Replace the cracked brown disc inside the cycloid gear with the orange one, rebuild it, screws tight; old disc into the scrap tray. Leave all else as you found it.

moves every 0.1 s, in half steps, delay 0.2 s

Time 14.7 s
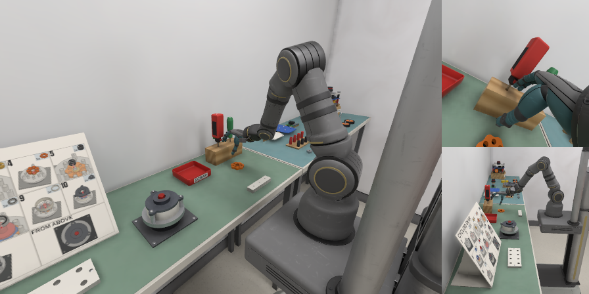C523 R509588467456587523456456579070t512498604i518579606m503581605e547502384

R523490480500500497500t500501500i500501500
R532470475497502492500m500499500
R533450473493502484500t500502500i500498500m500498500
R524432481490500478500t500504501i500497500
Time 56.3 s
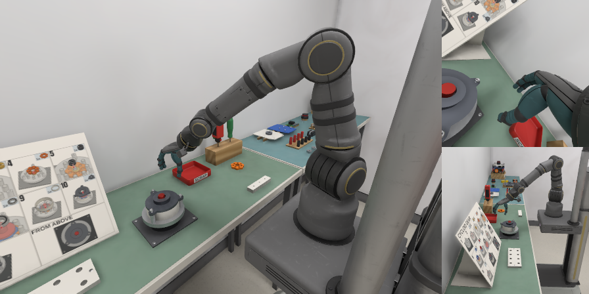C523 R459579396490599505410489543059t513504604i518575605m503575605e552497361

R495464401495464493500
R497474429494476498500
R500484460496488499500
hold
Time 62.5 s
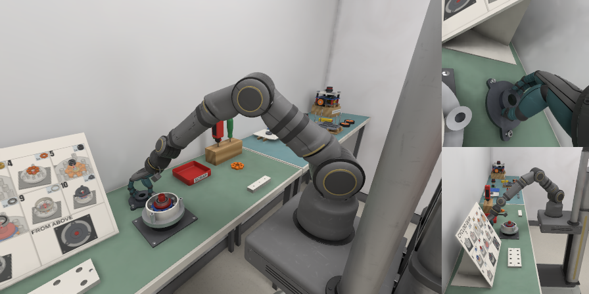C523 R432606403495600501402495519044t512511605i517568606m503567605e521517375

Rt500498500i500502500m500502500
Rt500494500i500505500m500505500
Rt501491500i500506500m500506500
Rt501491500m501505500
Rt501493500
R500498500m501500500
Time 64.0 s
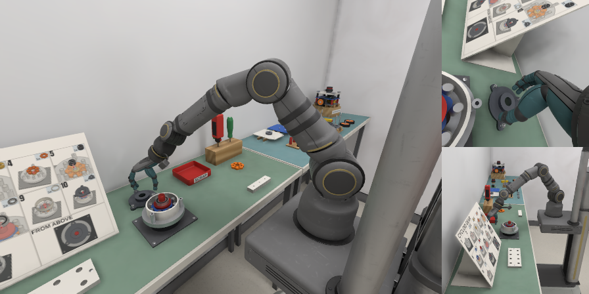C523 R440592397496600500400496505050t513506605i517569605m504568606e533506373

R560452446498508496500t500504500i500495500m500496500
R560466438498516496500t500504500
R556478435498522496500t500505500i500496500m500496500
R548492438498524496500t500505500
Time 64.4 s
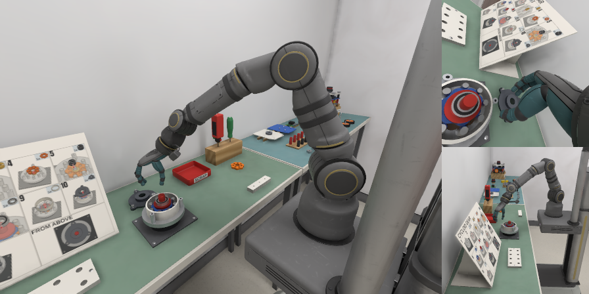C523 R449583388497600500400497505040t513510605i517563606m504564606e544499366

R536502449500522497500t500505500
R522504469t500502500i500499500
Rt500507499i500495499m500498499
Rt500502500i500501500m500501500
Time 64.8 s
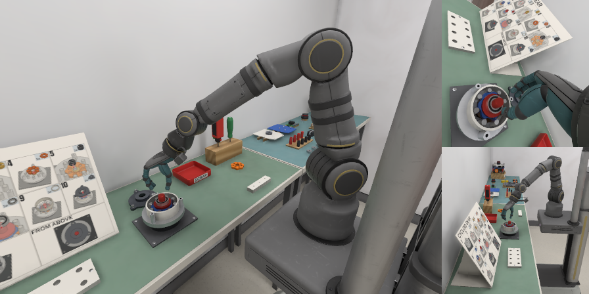C523 R457582378499600500402499518032t513516605i517560606m504560606e551497362

Ri500502500m500501500
hold
hold
R502510501498502499500
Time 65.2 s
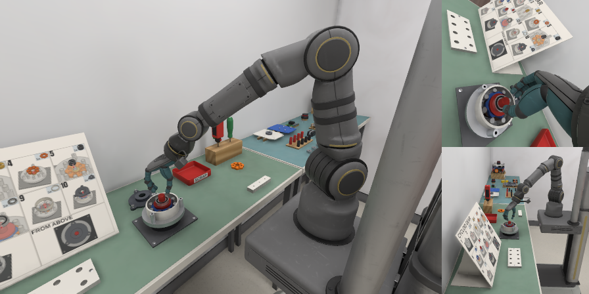C523 R458582377499600500402499519030t513518605i517561605m504561605e551497361

R502520501500502497500
R502528501
R502528501
R502520501
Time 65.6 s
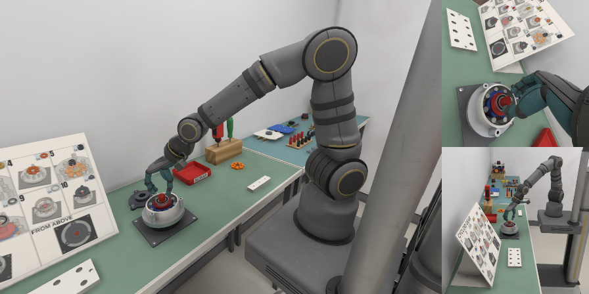C523 R458585377500600500402501520030t513518605i517561605m504561605e550497361

R502514501
hold
hold
hold
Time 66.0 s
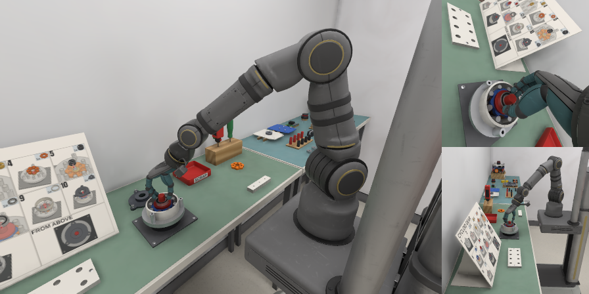C523 R458588377501600500402501520030t513518605i517561605m504561605e548498361

Rt500503500i500497500m500497500
R499498502t500506500i500495500m500495500
Ri500495500m500495500
Rt500505500i500495500m500495500
Rt500504500i500495500m500495500
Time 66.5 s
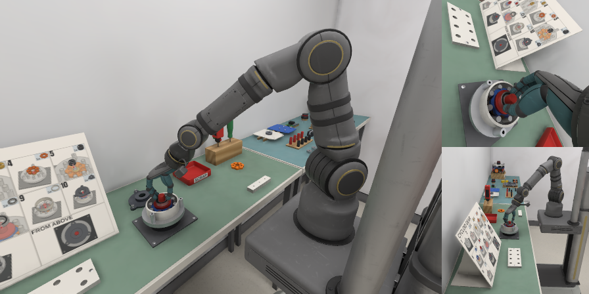C523 R458588377501600500402501520021t513523605i517557605m504557605e548498361

Rt500505500i500495500m500495500
Rt500501500i500499500m500495500
Rt500503499i500497499m500499499
Rt501510497i500493498m500498498
Rt501516495i500490497m500496498
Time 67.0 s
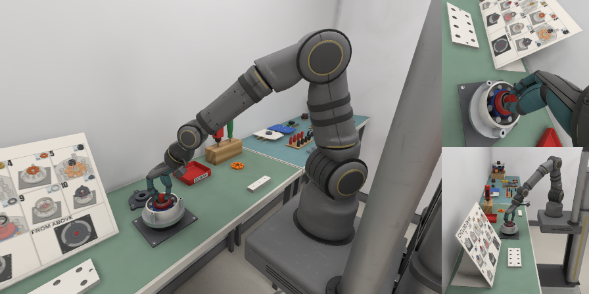C523 R458588377501600500402501520015t513525605i518553606m504552606e548498361

R502498501
R502490501i499490496m500495498
R502482501
R500468503t502515495
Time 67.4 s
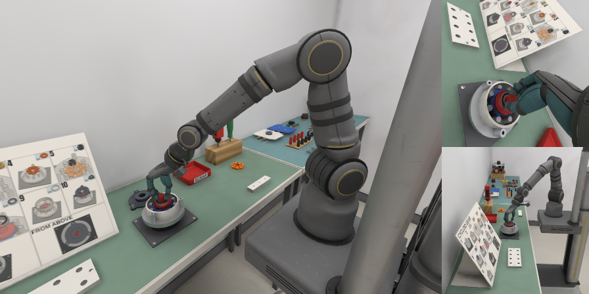C523 R458588377501600500402501520012t513527604i518552605m503552605e548498361

R502460504
R504456514500502500500i500489497
R511458528t502516494
R522464558500506500500
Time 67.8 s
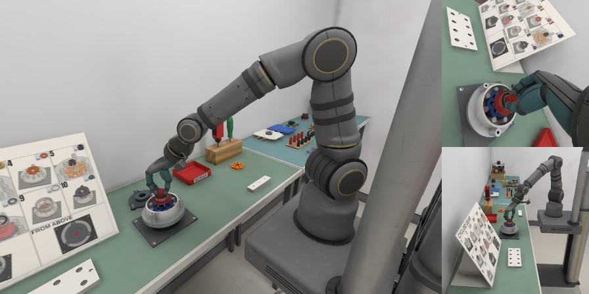C523 R458582377501600500402501520012t513527604i518553605m503551605e552497361

R534472587500506500500
R544492606500506500500
R551518609
R552552597500500500500
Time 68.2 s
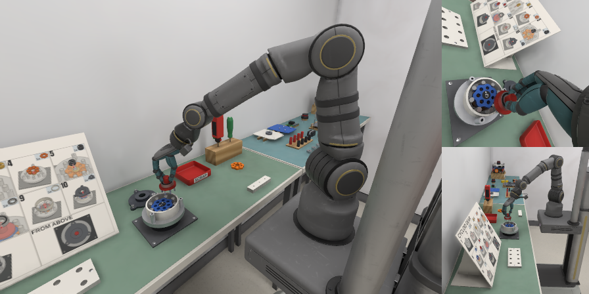C523 R463577389500600500403500524012t513528604i519553606m503551605e556496364

R547578577500496500500t502515495i498488495
R537584552500494500500
R524574534500494500500
R514546517
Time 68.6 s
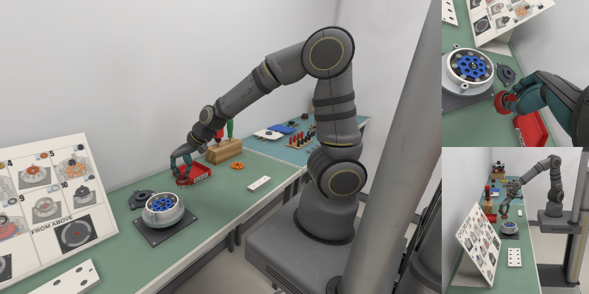C523 R471588403501600499403501522012t513527604i518553605m503551605e552497367

R506522508
hold
hold
hold
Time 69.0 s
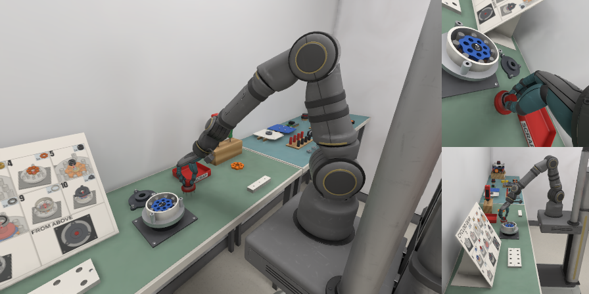C523 R473594405501600499402501521012t513527604i518553605m503551605e550498369

hold
hold
R500498500
R498498499
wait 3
R502508501e490502497
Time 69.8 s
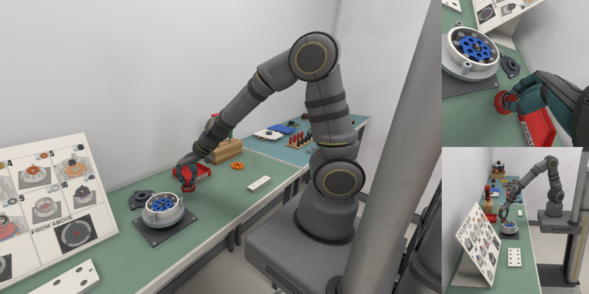C523 R472594405501600500402501521012t513527604i518553605m503551605e550498369

R503518503
R503526503
R503528503
R502522501502498501500
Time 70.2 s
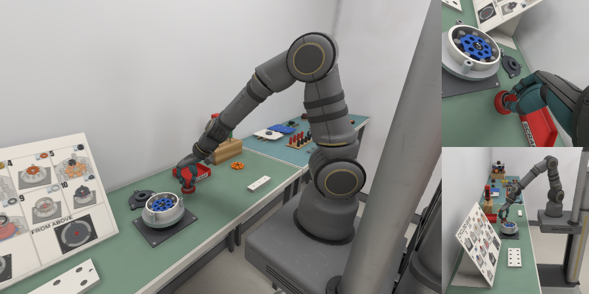C523 R473596405501600500402501521012t513527604i518553605m503551605e548498369

R500514500t501512496i500491497m500497499
Rt500504499i500497499m500499500
Rt500499500i500501500m500501500
Rt500499500
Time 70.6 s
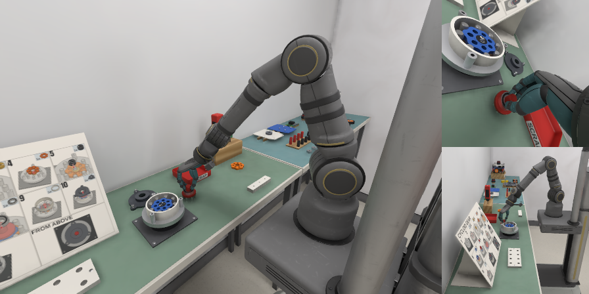C523 R472599405500600500402500520013t513527604i518553605m503551605e546499370

Rt500499500i500502500m500502500
Rt500498500i500502500m500503500
Rt500494500i500506500m500507500
Rt500493500m500507500
hold
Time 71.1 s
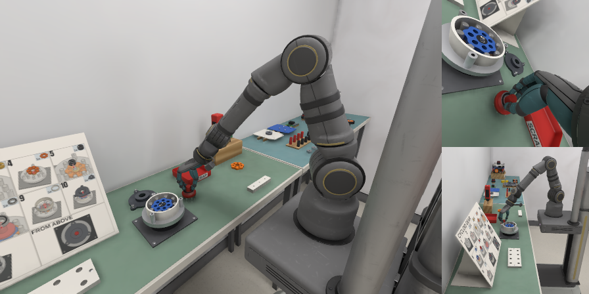C523 R473599405500600500402500520017t512524604i518555605m503554605e546499370

Rt500498500
R500498503
R500484503
R500468500t500498500i500502500m500502500
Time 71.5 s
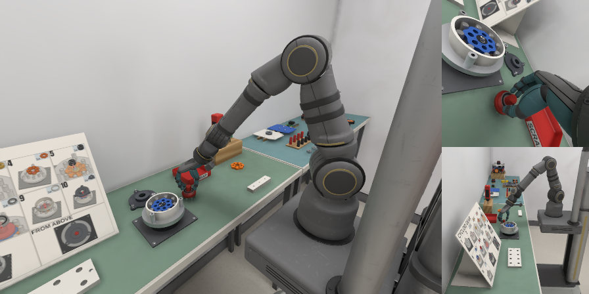C523 R472599405500600500402500520030t512518604i518560605m503560605e546499370

R499456489
R498450475498502499500t500498500i500502500m500502500
R496450462498504499500t500497500i500503500m500503500
R492450451
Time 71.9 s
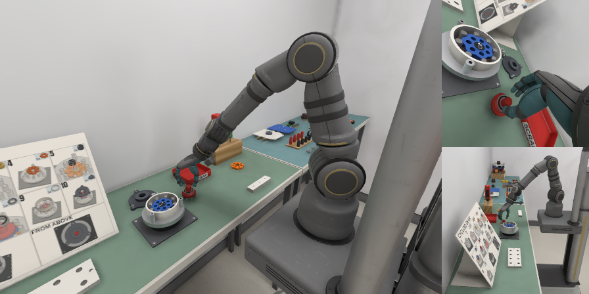C523 R472593403500600500402500520033t512517604i518562605m503562605e550497368

R483458443500504500500t501495500i500504500m501504500
R474466438500504500500t501498500i500502500m501502500
R465478436500504500500t500495500i500505500m500505500
R461486438500506500500t500498500i500502500m500502500
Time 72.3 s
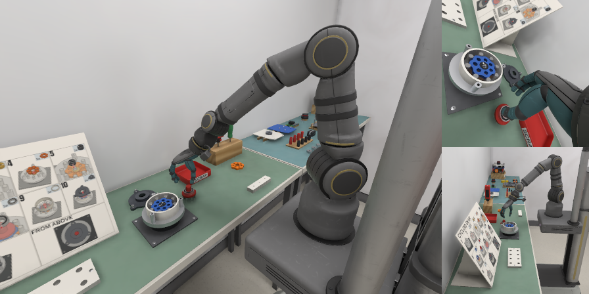C523 R470586394500600500402500522041t513513604i518566605m504566605e556496365

R457494440t500494500i500505500m500505500
R457498440499506502500t500498500i500502500m500502500
R459502444499506502500t500495500i500505500m500505500
R466506453
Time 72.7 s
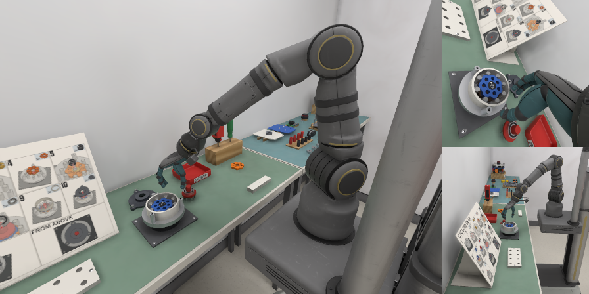C523 R463584383501600500403500525049t513508605i518570605m504570605e553496362

R478506471
R490504487500502500500
R497500497
hold
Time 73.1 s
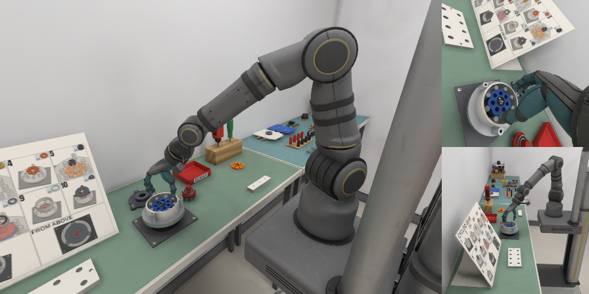C523 R458585377500600500404500527056t512505605i518574605m504574605e549497359

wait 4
R502500504
hold
hold
hold
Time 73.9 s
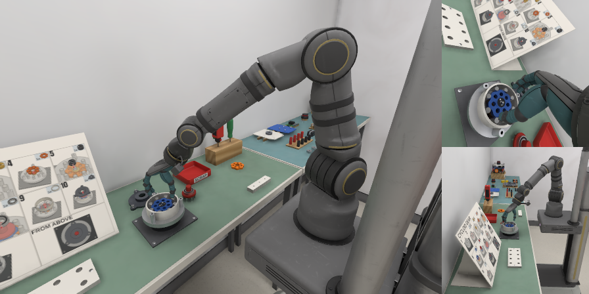C523 R458585377500600500404500527056t512505605i518574605m504574605e549497359

hold
Rt500495500i500506499m500502500
Rt500483498i500518495m500512498
Rt499473492i500529489m500525493
Rt498472487i500529486m500527490
Rt500479487m500523489
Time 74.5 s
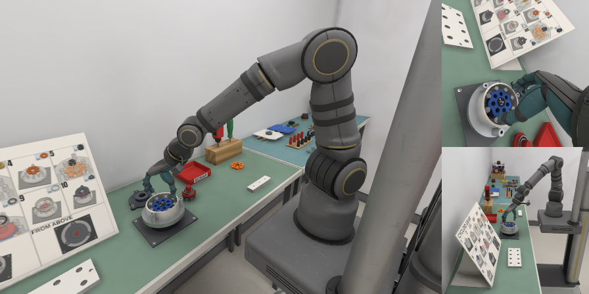C523 R458585377500600500404500527076t512495604i518586603m503581604e549497359

Rm500515491
Rt502496495m500508495
hold
Rt500502502i500497503m500497503
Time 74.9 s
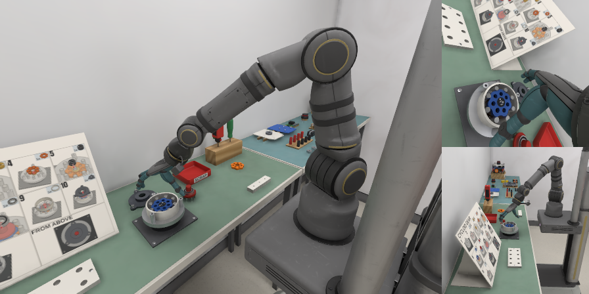C523 R458585377500600500404500527081t512470591i518609590m503609592e549497359

R502504501t500502501i500498501m500499501
R502510501t500504503i499496502m500497501
R502514501t500504503i500495503m500495503
R499516502t500506505m500495504
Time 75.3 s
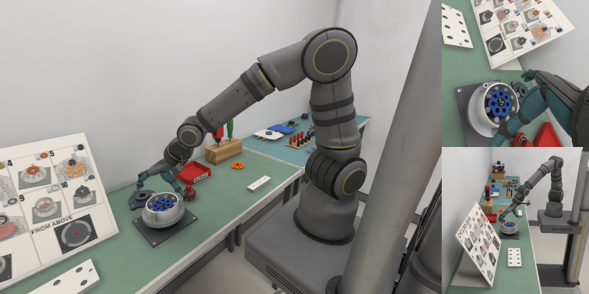C523 R458586377500600500404500527081t513471591i518607592m503609593e549497359

R499518502t500502502i500497503m500496504
R500524500t500501501i500498502m500496503
R502530501t500501501i500497503m500496503
R502534501t500502501i500497502
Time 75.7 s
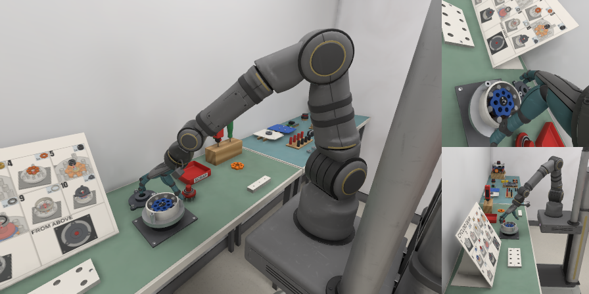C523 R458589377500600500404500527081t513476595i518603595m503603597e547498359

R500528503t500503502i500497502
R502518501t500501500
Rt500504502i500496502m500497501
Rt500501501i500501500m500499500
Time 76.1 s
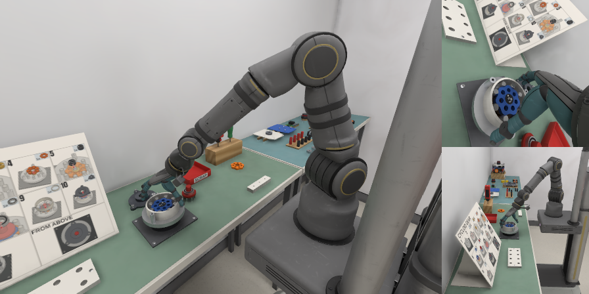C523 R458594377500600500404500527081t513478597i518599598m503600599e544499358

Rt500503502i500498501m500498501
Rt500499500i500499501m500499501
Rt500503502i500495503m500496503
Rt500503502i500496503m500496503
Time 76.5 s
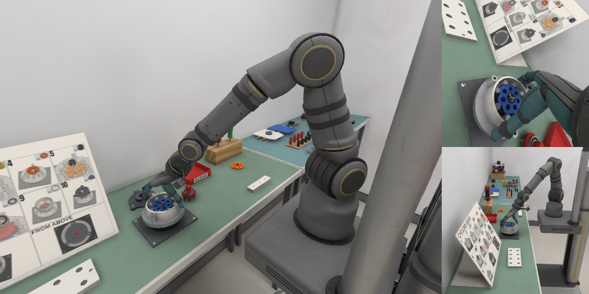C523 R458594377500600500404500527081t513481598i518597599m503598600e544499358

Rt500504502i500495503m500495503
Ri500494503m500495503
Rt500503501i500493503m500495502
Rt500502501i500499500m500495501
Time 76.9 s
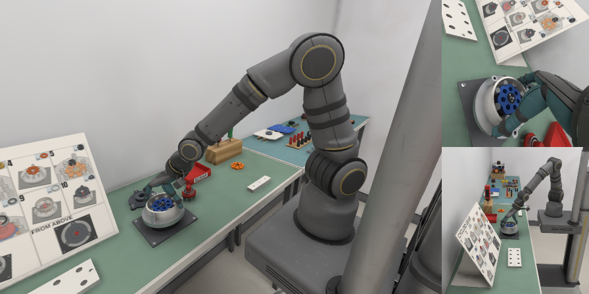C523 R458594377500600500404500527081t513484600i518592603m503592604e544499358

Rt500503502m500495501
Rt500503502m500494500
Rt500502501i500499500m500499500
Rt500505501i500496502m500497501
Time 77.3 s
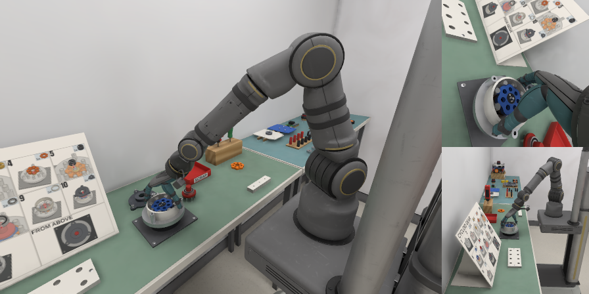C523 R458594377500600500404500527081t513486602i518592603m503588605e544499358

Rt500510502i500492503m500495501
Rt500513503i499491503m500493501
R500492503i499490503m500493501
R500484503i499490503m500492501
R500472503
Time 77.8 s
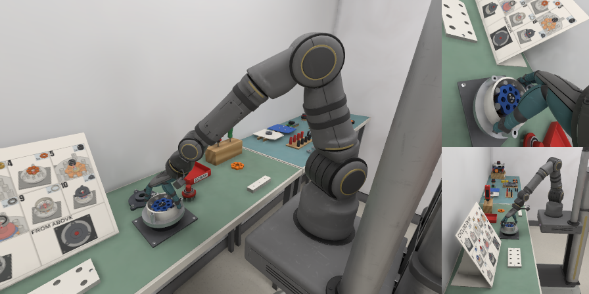C523 R458594377500600500404500527081t513488602i518591603m503589605e544499359

R500462503
R500456500
R494452495
R478454476
